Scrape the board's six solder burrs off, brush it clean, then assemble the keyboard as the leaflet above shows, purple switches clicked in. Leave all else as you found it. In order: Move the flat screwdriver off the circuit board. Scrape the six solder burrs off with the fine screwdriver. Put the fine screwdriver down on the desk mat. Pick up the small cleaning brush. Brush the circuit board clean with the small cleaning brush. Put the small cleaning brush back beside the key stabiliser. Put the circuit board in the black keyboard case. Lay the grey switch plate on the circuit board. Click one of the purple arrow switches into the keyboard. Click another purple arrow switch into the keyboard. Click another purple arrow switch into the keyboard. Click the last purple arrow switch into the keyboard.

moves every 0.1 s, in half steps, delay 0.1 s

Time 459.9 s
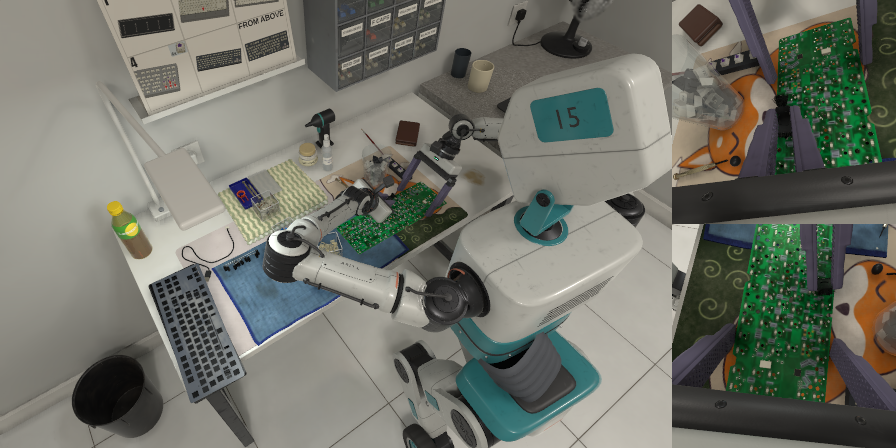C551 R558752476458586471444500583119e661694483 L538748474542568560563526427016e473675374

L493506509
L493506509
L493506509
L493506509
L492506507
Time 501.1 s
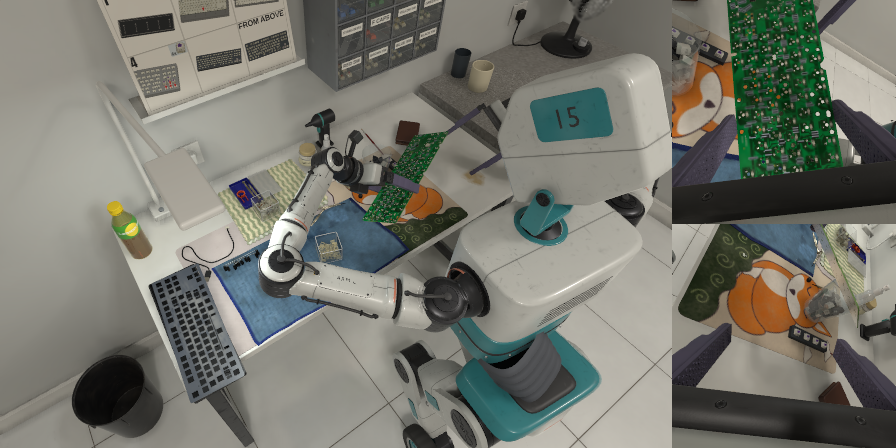C551 R589719495424564489447448567128e705689465 L542715457572563529568445452119e471676365

R489462489514492529500 L524458502480476465500
R483462485514492529500 L524460502478474465500
R477462482514492529500 L524460502478474465500e495528482
R468460476514492531500 L522458503480476465500e495534484
R462460474514492531500 L522460503480476465500e497528486
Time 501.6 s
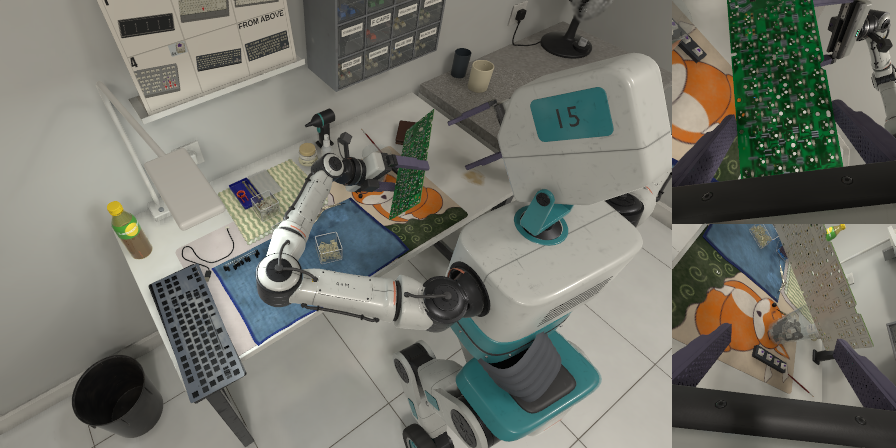C551 R586709492411544491459428556128e711691460 L548705457581547536555419480119e470679361

R460460475516492529500 L522458505478474465500e497526484
R460460473516492529500 L522460503478474465500e497526482
R460460471514492529500 L520460503480476465500e497524482
R464464472514492527500 L520460505480476467500e497518486
R470468478512494523500 L518462505480476469500
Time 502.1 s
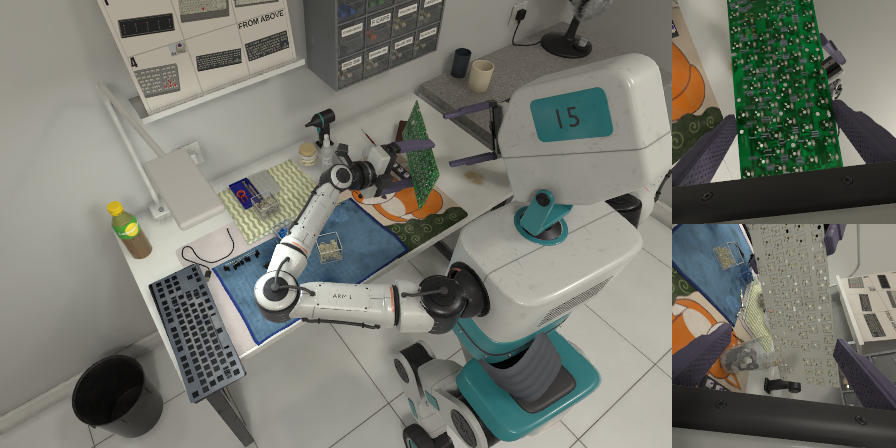C551 R574697483402516488480410540128e709695461 L555693458583527550523404513119e469686356

R475472482509496519500 L516466503482480471500
R481480485507496516500 L512474501486486477500
R487486489505496512500 L508484501491490485500
L504492500495494492500
R498498498
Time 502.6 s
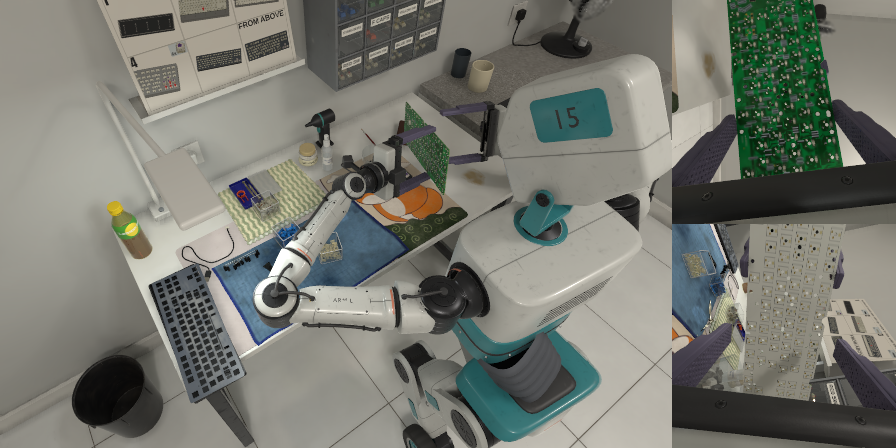C551 R568690479401500484495405531128e704702464 L558685459578516560497405530119e469685354

hold
hold
R484502497
R468502496
R460504497
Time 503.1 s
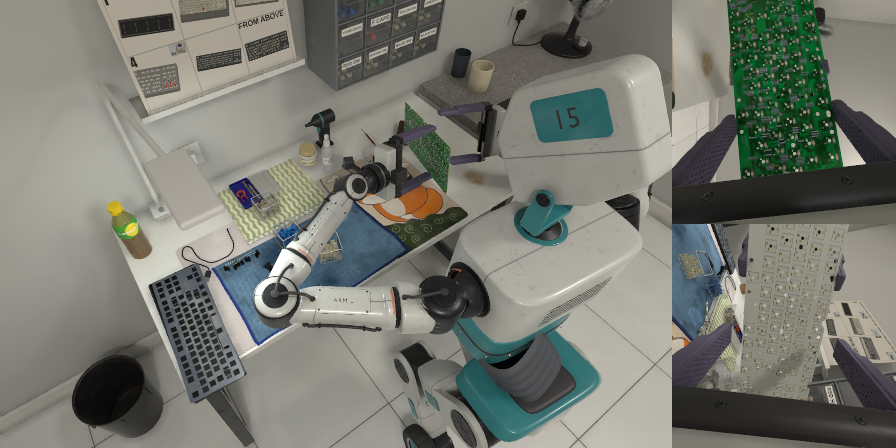C551 R565690478401500484495405531128e703702465 L559684459578516561496405530119e469685353

R460504497
R468502496
R476500496e481494513
R482500497e485492511
R486500499e490500507
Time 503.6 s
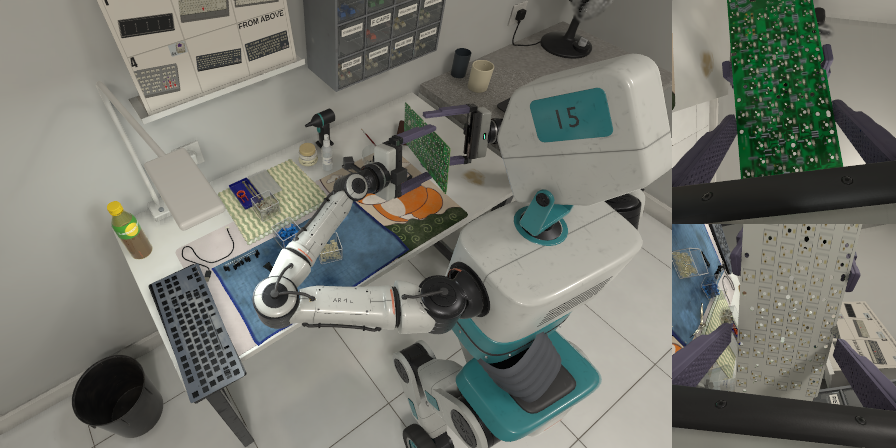C551 R556691477401500483495405531128e695703470 L559684459578516561496405530119e469685353

R492500499e492498505
Re496498502
hold
hold
R500500500500500502477
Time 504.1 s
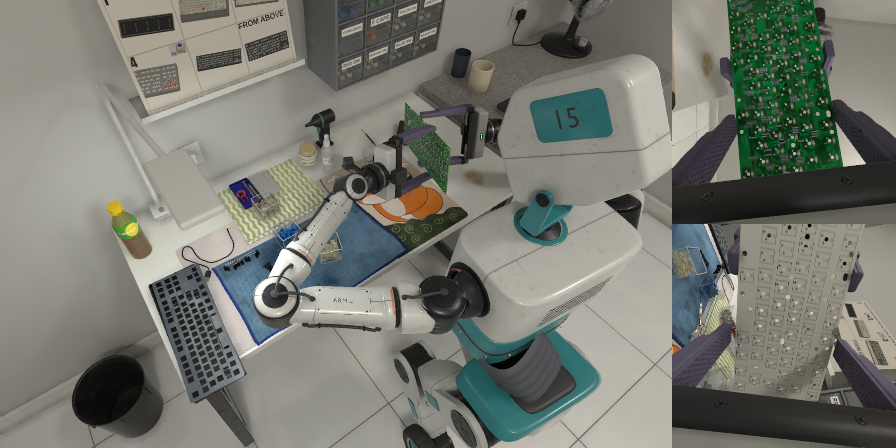C551 R555691477401500484495405531128e694703472 L559685459578516561496405530119e469685353

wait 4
L500498500502500500500
hold
hold
L500498500502500500510
hold
hold
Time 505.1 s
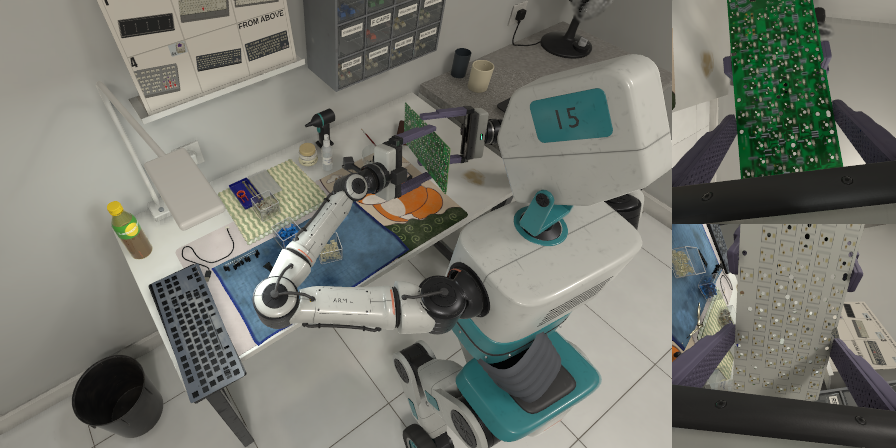C551 R555691477401499484496405531119e694703471 L559685459578516561496405530119e469685353

hold
hold
hold
hold
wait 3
L482502497
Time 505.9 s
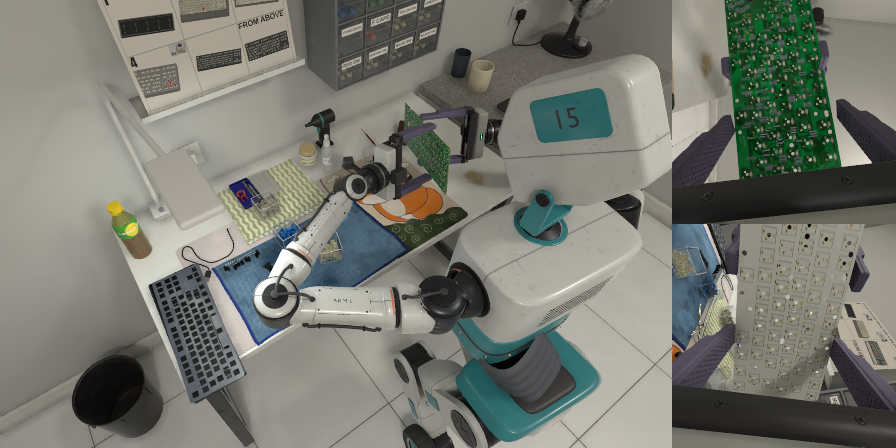C551 R555691477401499484496405531119e694703471 L558684459578515561496405530128e469685353

L462500495
L447500492
L445500492
L455500493
L470500494
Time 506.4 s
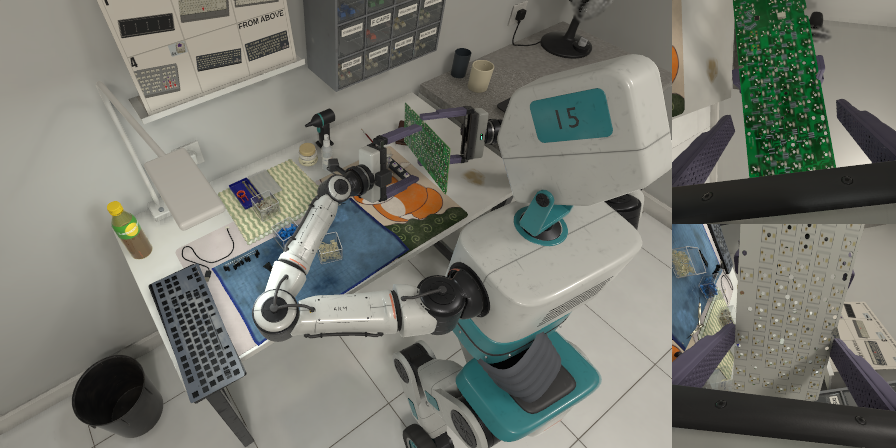C551 R555691477401499484496405531119e694703471 L548684457578515561496405530128e469688347

L484500497498500500500
hold
hold
hold
R506506500504498494500 L477500489
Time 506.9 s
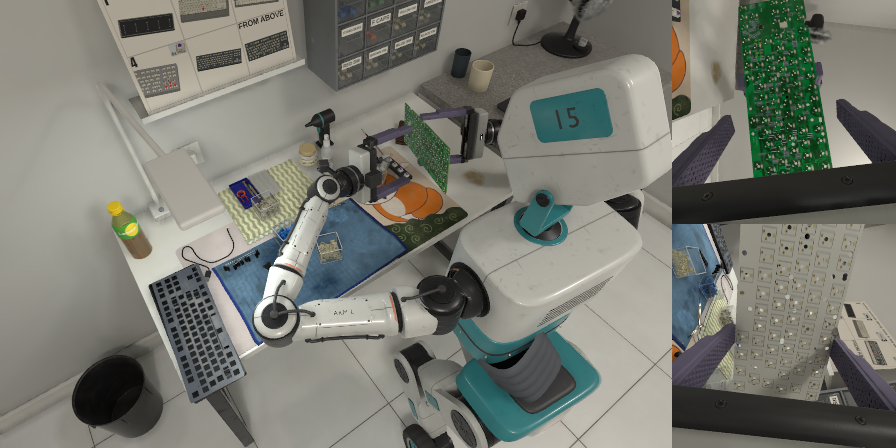C551 R555691477401499484496405531119e694703471 L544684457578516561496405530128e469688345

R512514501507496487500 L454502477502502502500
R518522505509494481500 L452510475509508509500
R524528506510492475500 L465520482515514519500
R526532506512490473500e506462502 L483526491520518525500
R526532506514490473500e504464502 L500528498520520527500
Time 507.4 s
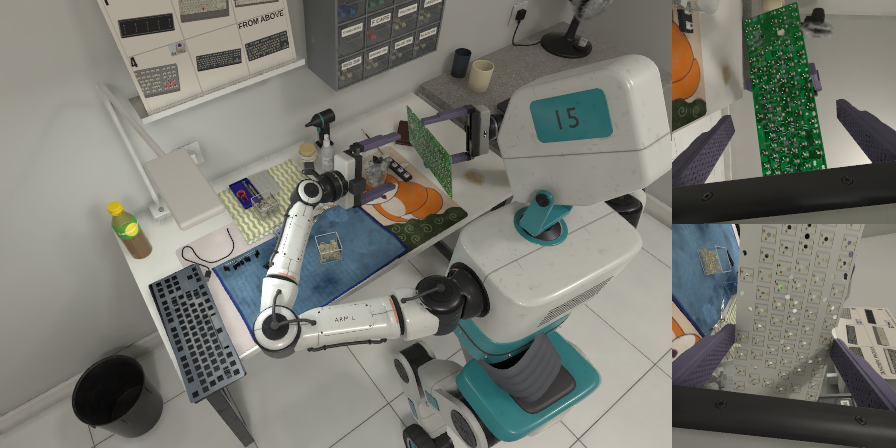C551 R559695478403514480481405524119e696697471 L534687452580518558505403524128e470689340

R529530508514492473500 L506528504520520527500
R531530508514492473500 L508528503520520527500
R529530508512492473500 L508528503520518527500
R529530508512492473500 L506528504520518527500
R531530508514490473500 L506528504520520527500
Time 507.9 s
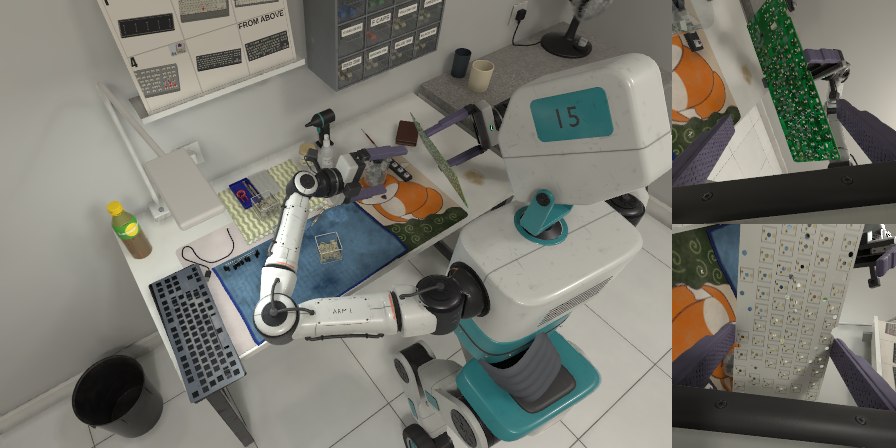C551 R567704480413542475455411508119e696689472 L536694452584529547532405501128e469690348

R531530508514490473500 L506528504520520527500
R529530508514490473500 L506528504522520527500
R531528508514492473500 L506528504522520527500
R531528510512492473500 L506528506520518527500
R531528510512490473500 L506528506520518527500
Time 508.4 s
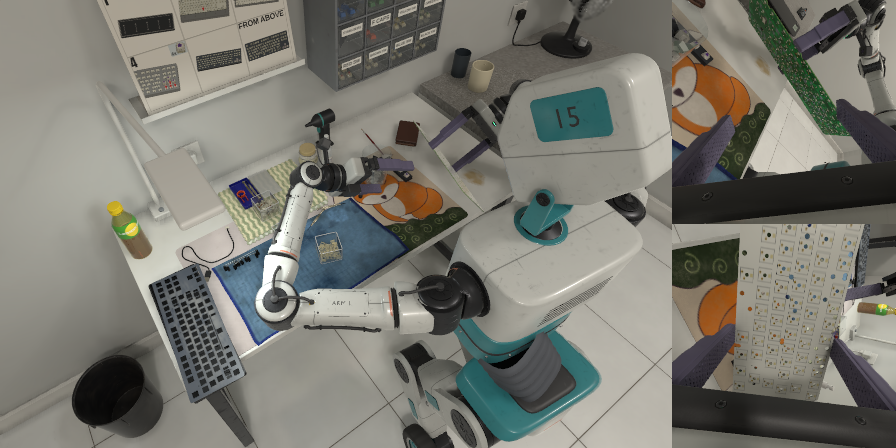C551 R574712482427564475435424493119e692684474 L537702453583541538551417477128e469692356

R533528510514490473500e482478507 L504528504520520527500
R533528510514492473500e484474505 L504528504520520527500
R533526510514492473500 L504528506520518527500
R533526510514490473500 L504528506520518525500
R533526510514490473500 L504528506520520525500
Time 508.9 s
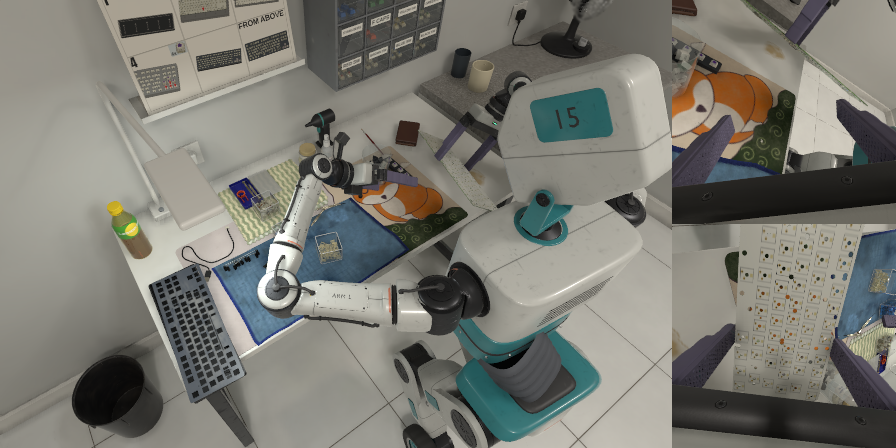C551 R584721485451585480418448477119e687679476 L539710455576556532564442449128e470692362

R533526512512492473500 L502528506522520527500
R533526512512492473500 L504528506522520527500
R533524512514490473500 L504528506520518527500e503494516
R533522512514490473500 L503528508520518527500e501490510
R533522510514492473500 L503526508522520527500
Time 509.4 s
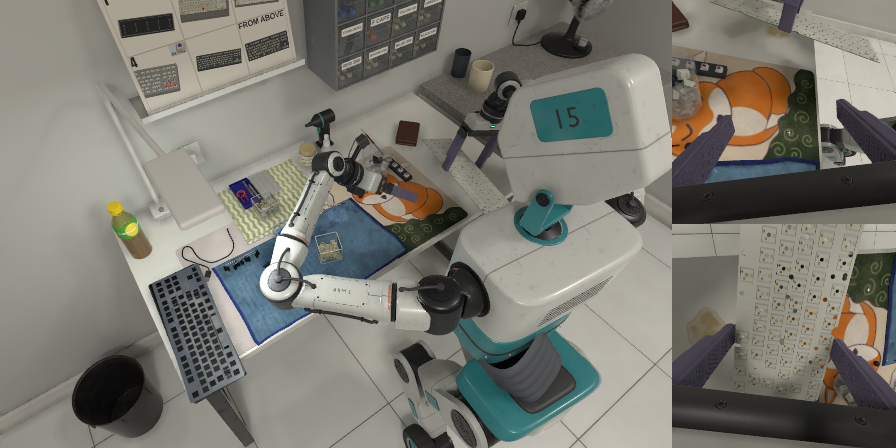C551 R594728488477597489410474464119e681675478 L540718457567568531563471428128e471692367

R529520510512494475500 L502524506520518525500
R525516508509494479500 L502522506516516523500
R518512507507494485500 L502518506513512517500
R512508505505496492500 L500512504509508511500
R506504502502498496500
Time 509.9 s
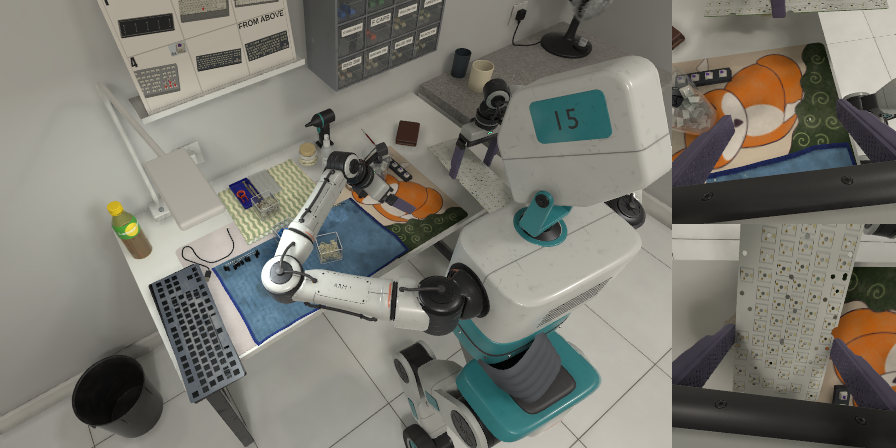C551 R601733491498600499410498456119e676673479 L541725459556576533553498415128e471691370

R502500500500500498500
hold
hold
B498500503
B492500513
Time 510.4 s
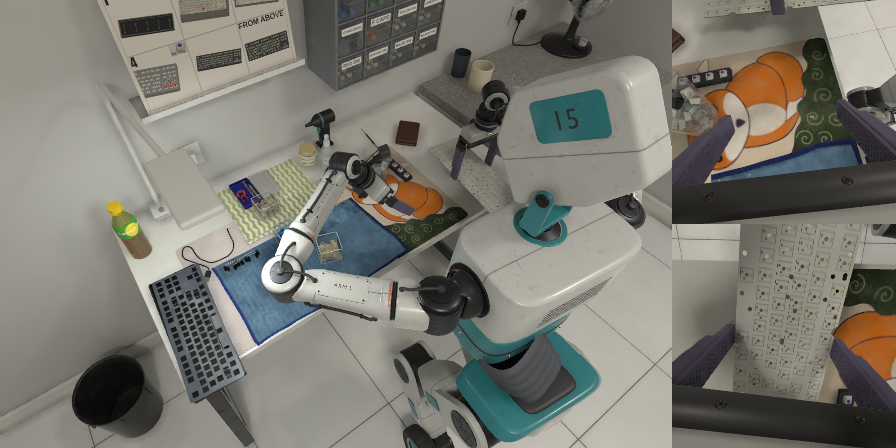C551 R602734491500600500410500455119e676673479 L540725459555577534552500415128e471691370

B483500526
R498498498 L500498498502500500500 B473499540
B466498551
L500500496 B460498560
B456498566
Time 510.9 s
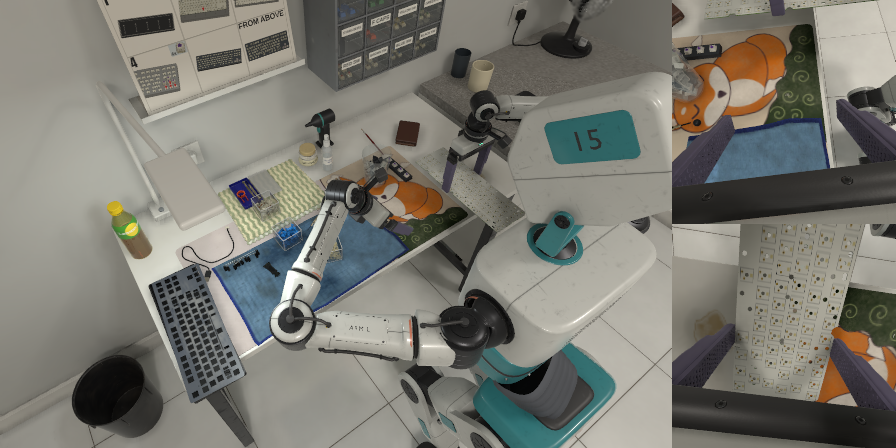C551 R591734478500600500418500443119e667673477 L535725437550576541564500423128e477691344

R498498498 B454497570
B454496572
B455497570
B457497565
B462498558
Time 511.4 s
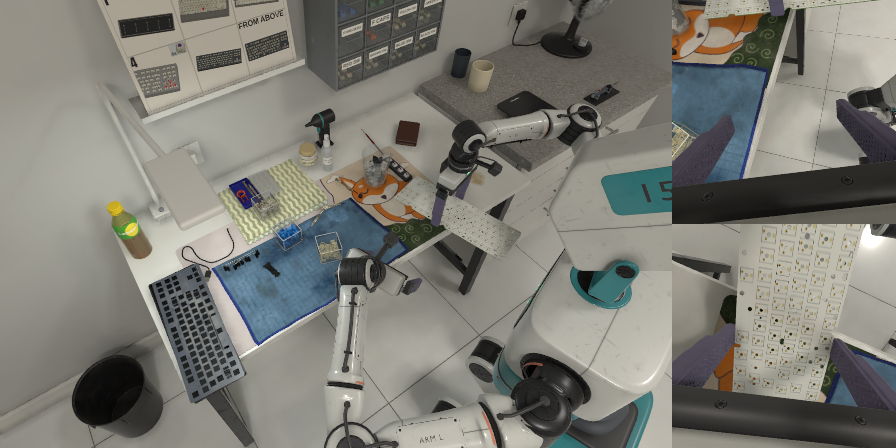C551 R576734448500600500436500423119e650673469 L533725394536576553582501443128e503691289

R502500502 L500500502 B468498549
B476499538
B484500525
R500500502 B493500511
R502500502 L500500504 B501500505
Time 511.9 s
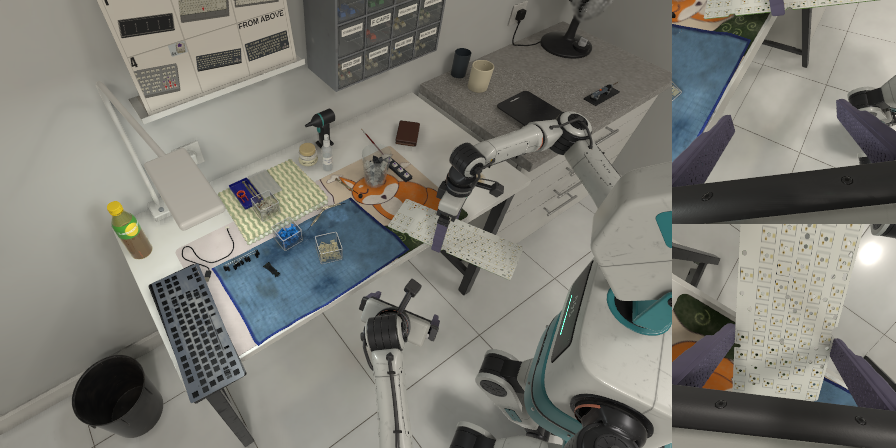C551 R572734431500600500448500414119e641673461 L538725370528576558590501456128e526691259

L500500504 B506500510
B510500519
R498500498 B514501529
B518501537
R498500498 L498502498 B522501545
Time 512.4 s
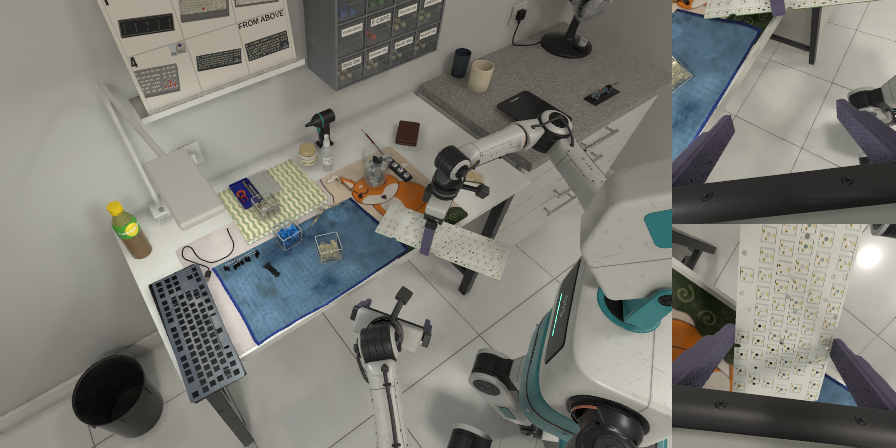C551 R561734428500600500454500411119e630673463 L531725366524576560593501462128e527691255

B525501552
L500500498 B528501558
B531502564
B534502569
B536503573
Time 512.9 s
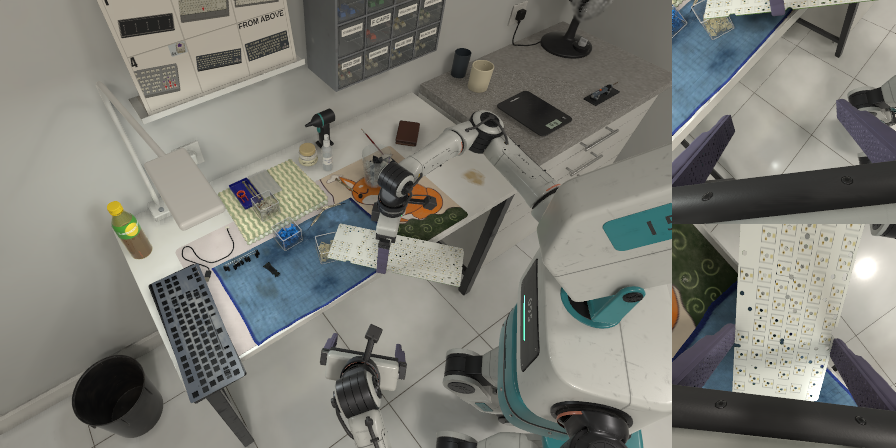C551 R527734415500600500475500403119e589673463 L511725347510576564599501484128e532691238

R498500500500498500500 B537503576
B538503578
R500498498 B538503579
B538503579
B538502578
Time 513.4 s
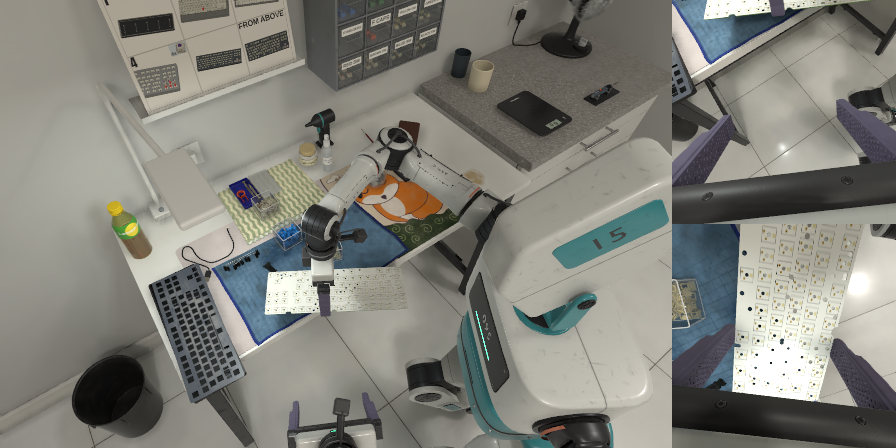C551 R487734384501600500506500400119e532673450 L492725315490576564599501514128e545691218

B538502576
B536502573
B534503569
B531502565
B529502559
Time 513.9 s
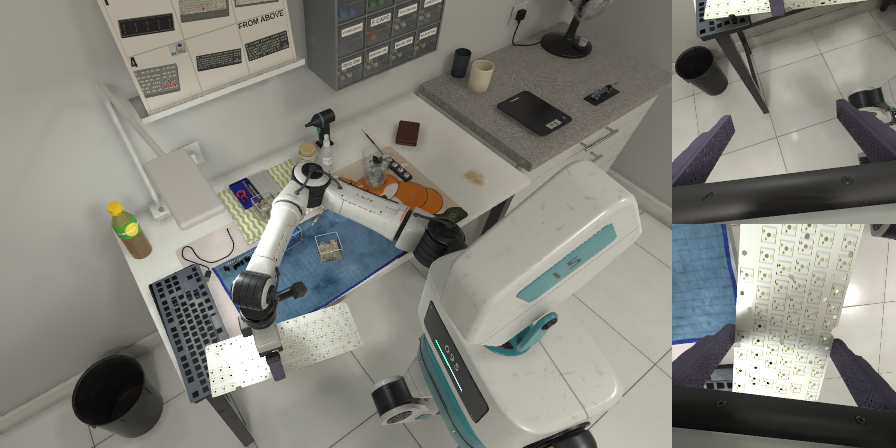C551 R459734346500600500534500406119e483673421 L484725281473576559591501541128e562691203

Re502490504 B526501552
R500500502 B522501545
B518501538
B514500530
B510500521
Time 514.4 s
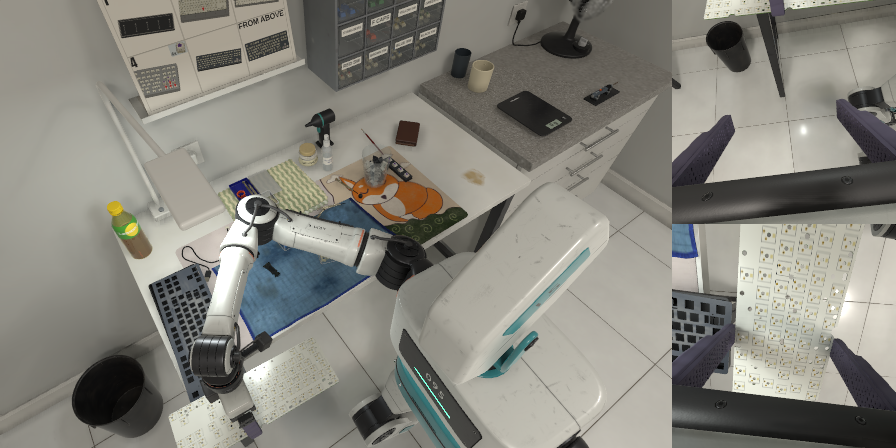C551 R448734318500600500550500414119e457672395 L484725259463576553582500557128e576691196

R500498502 L498498502 B506500512
R500498502500502500500
R500498502 L500500502
hold
hold
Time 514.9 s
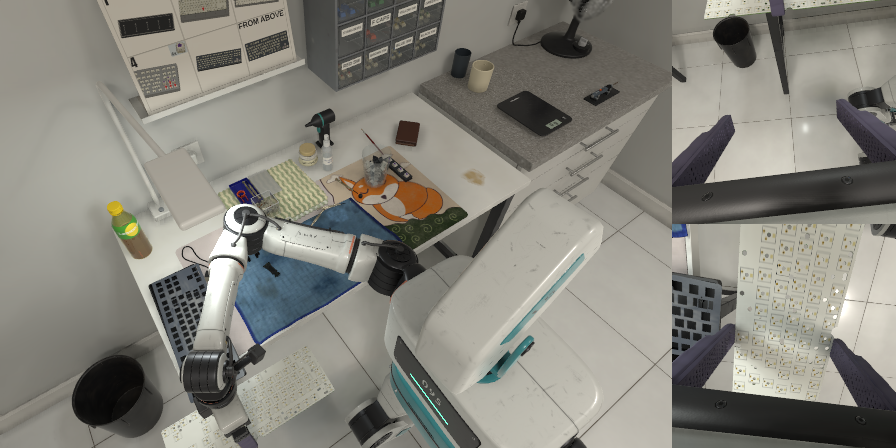C551 R446734314500600500552500415119e452672388 L484725256461576552580501560128e579691195

hold
R500500500 B500500499
B502500494
B506500487
B510500478
B513500469
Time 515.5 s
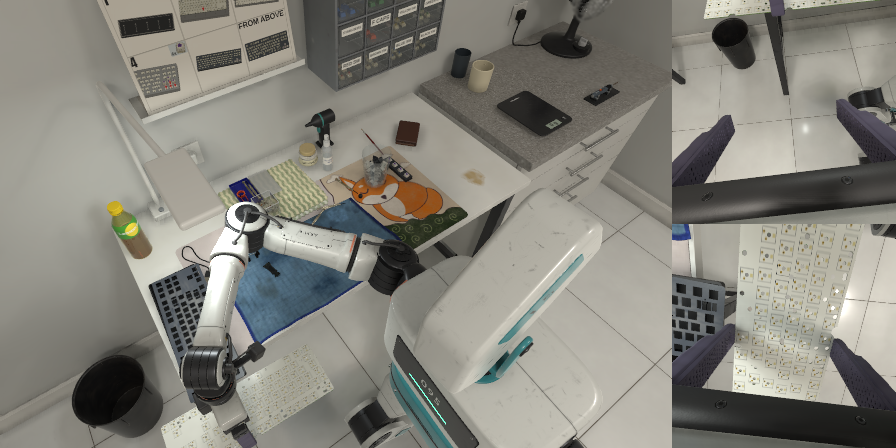C551 R445734316500600500551500414119e452672390 L482725257462576552581501558128e575691194

R500500502 L498500502 B516499461
B519499454
B522499448
B524499442
R500498502 B526498436
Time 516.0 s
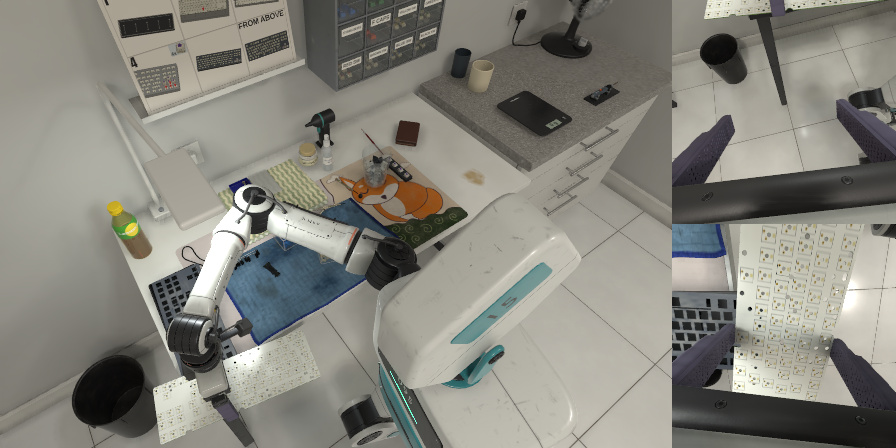C551 R436734331500600500536500407119e455672404 L463725267471576558590501544128e545691190

B529498431
L500500502 B530498427
B531498424
B532498422
B533498421
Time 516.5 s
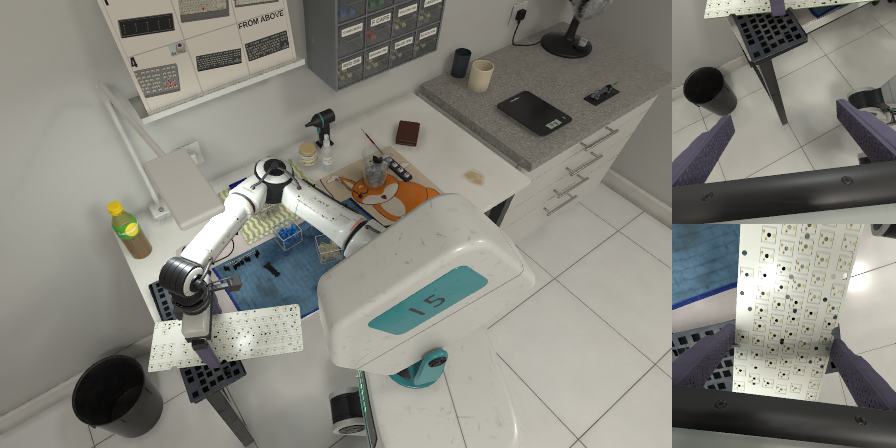C551 R427734361500600500510500400119e464672426 L435725292488576563598500518128e493691195

B533497420
B533497420
R500500502 B532498422
B531498425
B530498428
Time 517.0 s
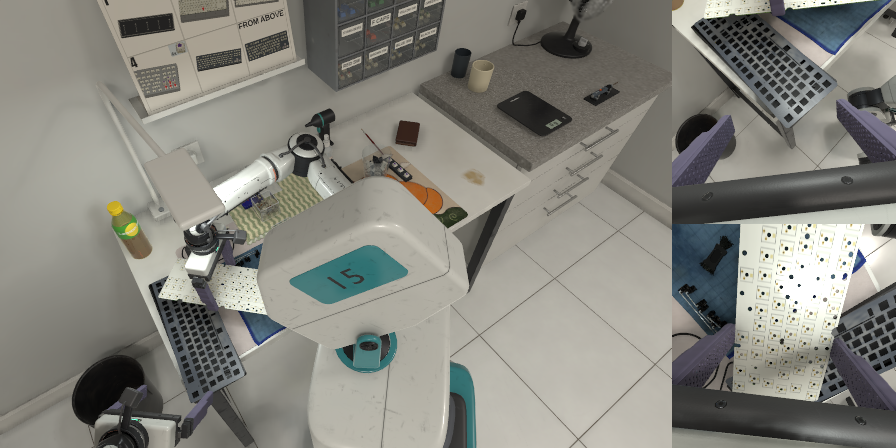C551 R426734396500600500479500402119e482672446 L413725327508576564599500487128e439691218

B528498432
B526498437
B524499442
B521499449
R500498498 B518499456
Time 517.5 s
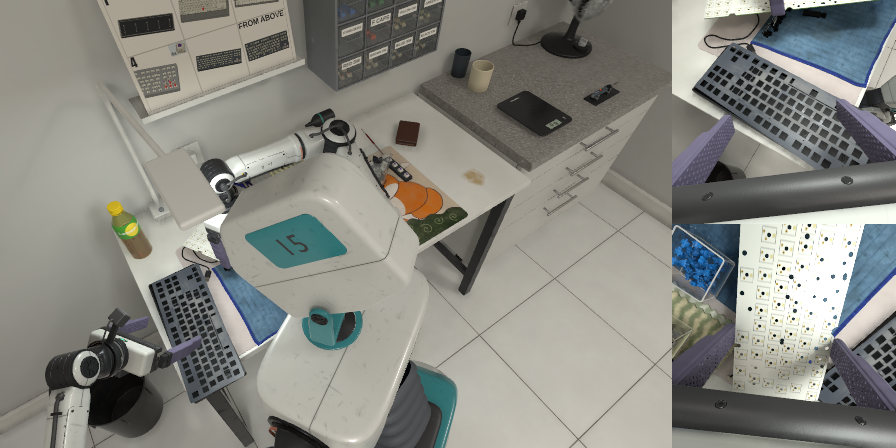C551 R434734424500600500454500411119e501672458 L404725361524576560593500462128e401691248

R500498498 B515500463
B512500470
L498500498 B509500479
B506500488
R498500498 L500500496
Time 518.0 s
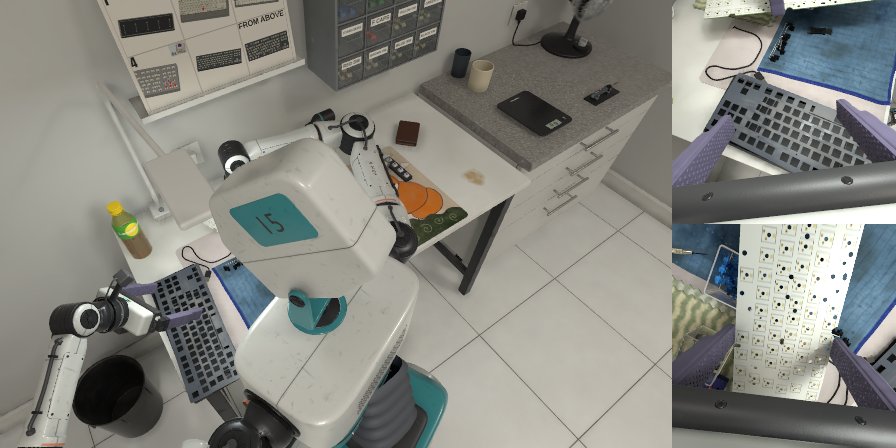C551 R440734436500600500443500418119e511672462 L403725378531576556587500451128e384691268

hold
hold
hold
L500502500500502500475
R497500492500506500500 L500506494500508500500
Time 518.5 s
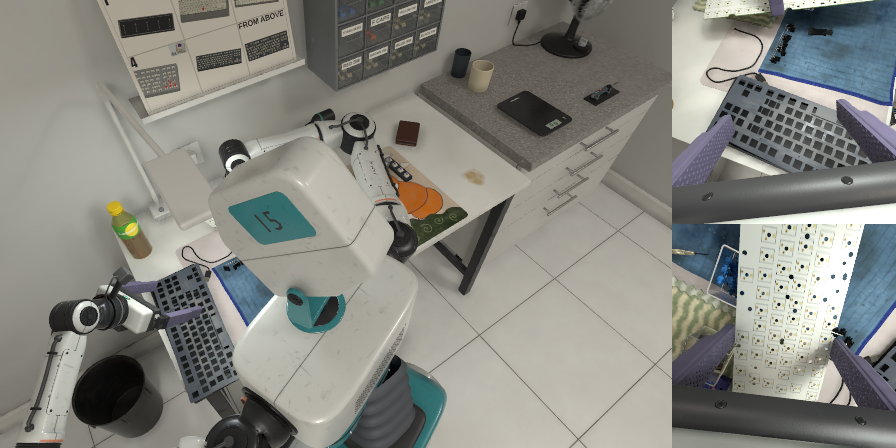C551 R441734437500600500442500418119e511672462 L402725379532576556587501450128e384691268

R495500484500512500500 L499510488500518500500
R492498476500518500500 L501516484500526500500
R492496472500524500500 L501522480500532500500
R492496468500526500500 L499524478500536500500
R490498467498526500500 L499524478500536498500
